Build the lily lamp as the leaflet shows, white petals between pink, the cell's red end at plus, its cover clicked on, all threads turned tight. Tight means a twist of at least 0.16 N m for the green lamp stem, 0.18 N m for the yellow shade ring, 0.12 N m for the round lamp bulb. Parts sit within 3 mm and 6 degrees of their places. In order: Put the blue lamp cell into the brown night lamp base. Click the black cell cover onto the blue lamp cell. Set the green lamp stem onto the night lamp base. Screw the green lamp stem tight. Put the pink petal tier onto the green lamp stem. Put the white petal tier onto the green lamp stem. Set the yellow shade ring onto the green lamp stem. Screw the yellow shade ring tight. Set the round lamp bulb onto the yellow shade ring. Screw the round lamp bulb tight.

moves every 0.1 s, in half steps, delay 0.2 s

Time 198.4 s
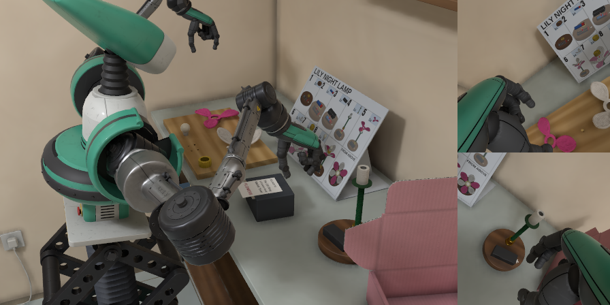C529 R534648496500600500594500534037t515521624i524573626m506573626r490540566l479539560e484619409 L475625661500600499406500466038t515490625i515417625m506457575r490460566l478461560e391633647

L514500497e514504503
L516500498497504499500e510500503
L518502496497504499500e510500503
L519500495497504499500e517500505
L521498494497504499500e514500503
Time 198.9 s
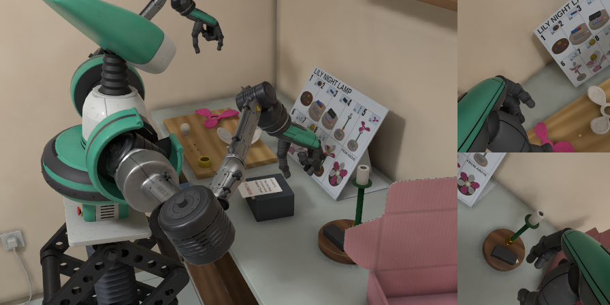C529 R534648496500600500594500534037t515521624i524573626m506573626r490540566l479539560e484619409 L479625660501600497405500469038t515490625i515417625m506457575r490460566l478461560e394633648

L521500494497504499500e514500503
L521498494497504499500e514496503
L521500494497504499500e517498505
L524496496499504498500e517494505
L524494496e514490503
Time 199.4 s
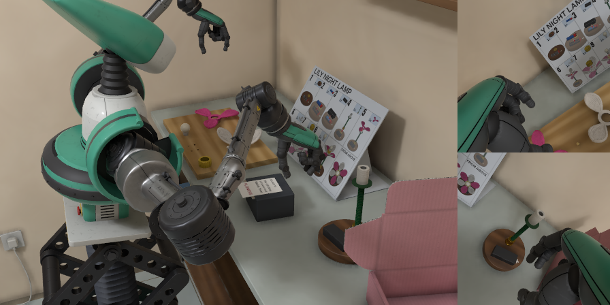C529 R534648496500600500594500534037t515521624i524573625m506573626r490540566l479539560e484619409 L484625658501600495404500473038t515490625i515417625m506457575r490460566l478461560e397632649

L522492496500502500500e514486503
L520494497500502500500e514484503
L519494500500504500500e514486503
L520492501e511486502
L518492502502500499500e507486502
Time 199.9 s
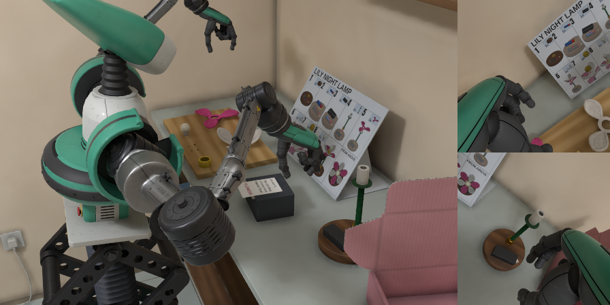C529 R534648496500600500594500534037t515521624i524573626m506573626r490540566l479539560e484620409 L490624657501600495403500475038t515490625i515417625m506457575r490460566l478461560e401630650

L514492503e503484501
L510492505e501482502
L511490507503500501500e503480503
L509492507503498501500e503482501
L507492508e500482500
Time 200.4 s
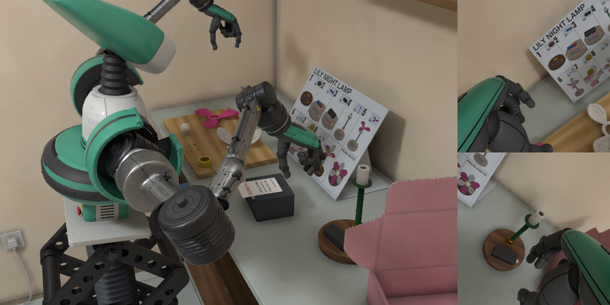C529 R534648496500600500594500534037t515521624i524573625m506573626r490540566l479539560e484619409 L494622658501600496403500476038t515490625i515417625m506457575r490460566l478461560e403626650

Re497496499 L504492511502496499500e497482499
Re500502500 L501490515e497482499
Re503508501 L499492515503496501500e497486499
Re503506501 L499492515503496501500e497486499
Re502504499 L499494515503494501500e495488498
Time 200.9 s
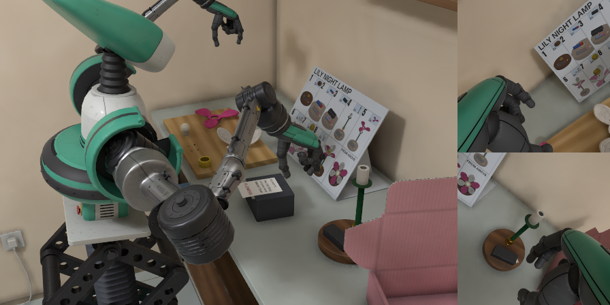C529 R534648496500600500594500534037t515521624i524573626m506573626r490540566l479539560e484619409 L495620661500600498403500474038t515490625i515417625m506457575r490460566l478461560e404621650

Re500504500 L497494514e495488498
Re496502501 L495492515502496499500e494490496
L495494515502496499500e494492496
Re495494498 L494496513502494499500e495494498
L496496512e497492497
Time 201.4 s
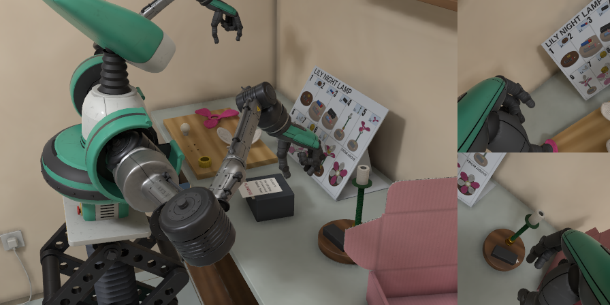C529 R534648496500600500594500534037t515521624i524573626m506573626r490540566l479539560e485620409 L495618664500600499405500470038t515490625i515417625m506457575r490460566l478461560e403618649

L495496510500496500500e495492498
L495496510
L496496508500498500500
L498498505500498500500
L499498503
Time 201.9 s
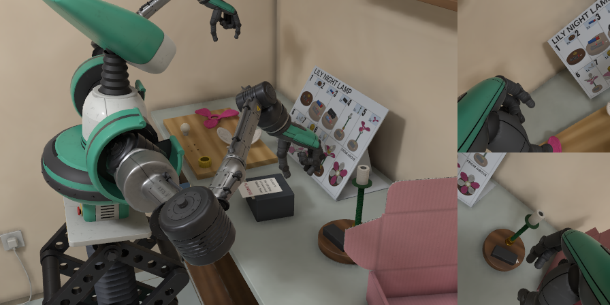C529 R534648496500600500594500534037t515521624i524573626m506573626r490540566l479539560e484620409 L493618667500600500406500467038t515490625i515417625m506457575r490460566l478461560e402616649

L499500503
hold
hold
L499498503502498499500
L492498513500492500500
L483500530500486500500
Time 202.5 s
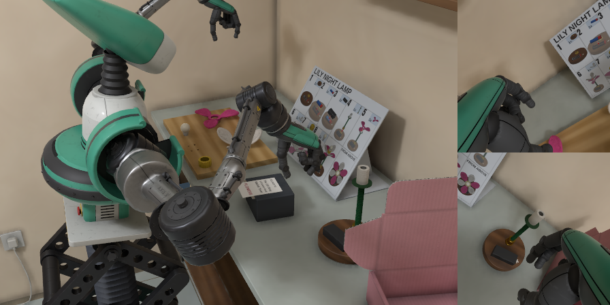C529 R534648496500600500594500534037t515521624i524573626m506573626r490540566l479539560e484620409 L493617668500600500406500466038t515490625i515417625m506457575r490460566l478461560e402616649

L471500555500474500500
L460500576500464500500
L451502594500454500500
L449510599502452499500
L455542587503458501500
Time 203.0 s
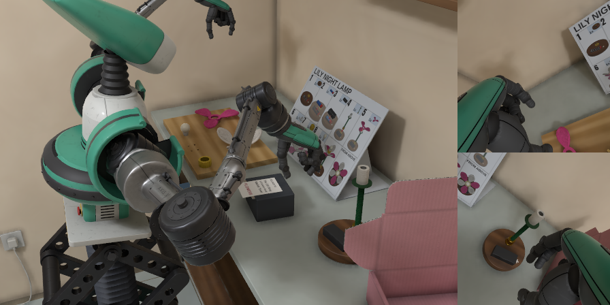C529 R534648496500600500594500534037t515521624i524573626m506573626r490540566l479539560e484620409 L488617678500600500413500451038t515490625i515417625m506457575r490460566l478461560e400617649

L466576564503468501500
L479604537503482501500
L490614519502490499500
L496618506
L499618503
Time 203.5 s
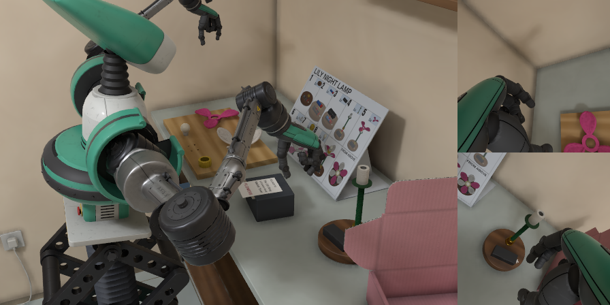C529 R534648496500600500594500534037t515521624i524573626m506573626r490540566l479539560e484620409 L479630697500600500432500427038t515490625i515417625m506457575r490460566l478461560e394622648

L498618501500500500500e470524487
L498620501e474522488
L498620501e483520489
L498616501
L498608501
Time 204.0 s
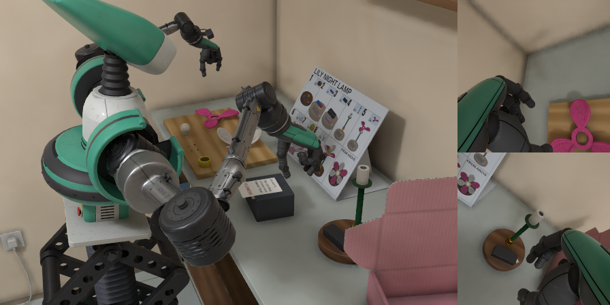C529 R534648496500600500594500534037t515521624i524573625m506573626r490540566l479539560e485620409 L479660698500600500433500425038t515490625i515417625m506457575r490460566l478461560e386629646

L496596501
L498570501
L500546500
L500522500
hold
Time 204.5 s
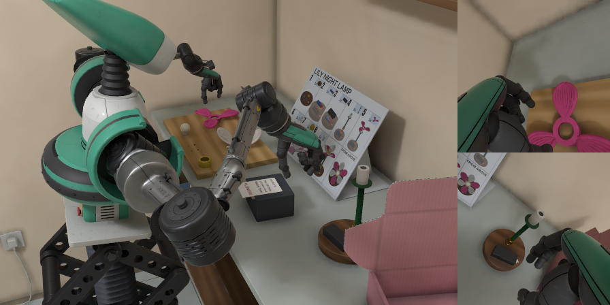C529 R534648496500600500594500534037t515521624i524573626m506573626r490540566l479539560e485620409 L479686698500600500433500425038t515490625i515417625m506457575r490460566l478461560e385630645

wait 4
L500498500
L502498499
hold
L500498500
hold
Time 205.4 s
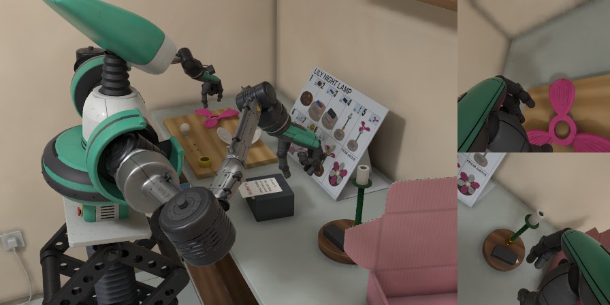C529 R534648496500600500594500534037t515521624i524573626m506573626r490540566l479539560e485620409 L479689698501600500433500425038t515490625i515417625m506457575r490460566l478461560e385630645

hold
L502510493
L503524486
L504538482501498502500
L503542486
L501542491
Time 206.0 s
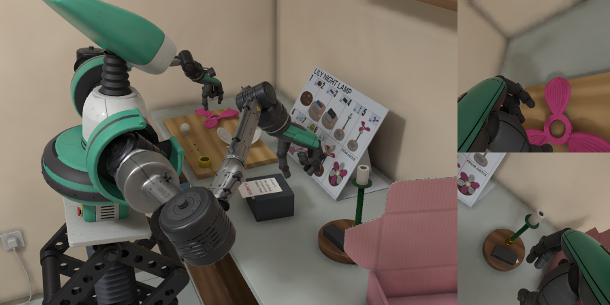C529 R534648496500600500594500534037t515521624i524573626m506573626r490540566l479539560e485620409 L479691697501600500433500425038t515490625i515417625m506457575r490460566l478461560e385630645

L501538497
L500534500
L500528500
L500516500
hold
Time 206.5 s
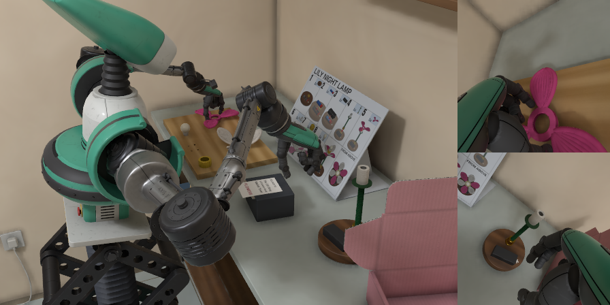C529 R534648496500600500594500534037t515521624i524573626m506573626r490540566l479539560e485620409 L480701695500600500434500425038t515490625i515417625m506457575r490460566l478461560e387630646

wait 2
Lt500496500i500505500
hold
Lt500496500i500505500
Lt500496500i500505500
Li500505500
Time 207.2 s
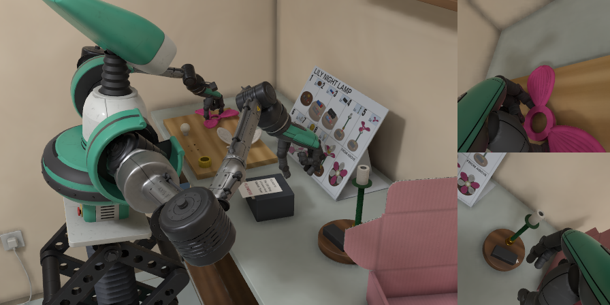C529 R534648496500600500594500534037t515521624i524573625m506573626r490540566l479539560e485620409 L480703695500600500434500425034t515487625i515420625m506457575r490460566l478461560e388630646

Lt500496500i500505500
Lt500496500i500502500
Li500503499m500500499r500500499l501500499
Lt501493499i501508499m500500497r500500497l501500498
Lt500489498i501512498l501500497
R499492496 L500492500m500500497r500500497
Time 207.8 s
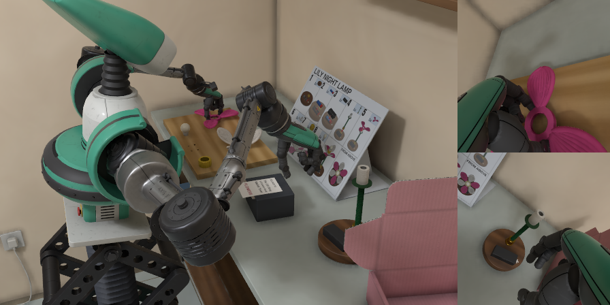C529 R534648496500600500594500534037t515521624i524573626m506573626r490540566l479539560e485620409 L480703695500600500434500425028t515483625i515425625m506457574r490460566l478461560e388630646

R495478493501498502500 L500478500t500488498i501512498m500500497r500500497l501500497
R491454488501496502500 L504458494500502500500m500500497r500500497
R485428482500494500500 L509440484500504500500t501488498m500500497r500500497l501500498
R480408475500492500500 L520424472500506500500m500500497r500500497l500500498
R477396472500490500500 L529410458500510500500
